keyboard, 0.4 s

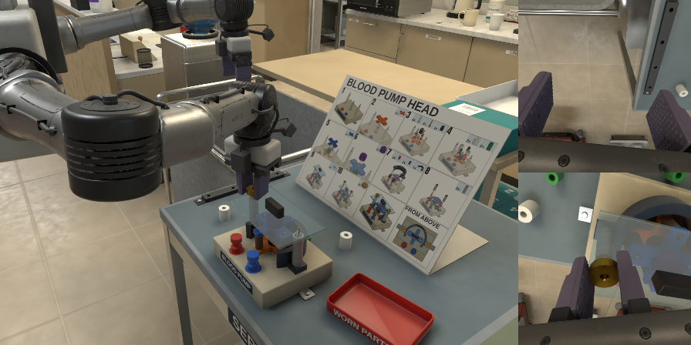R -16 427 718, 0 100 0, 83 0 -56, 26. L -63 313 1098, 0 100 0, 38 0 -92, 94. Base. Camera 563, 0 48 88, 100 1 0

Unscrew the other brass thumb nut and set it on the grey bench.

R> e7 z11
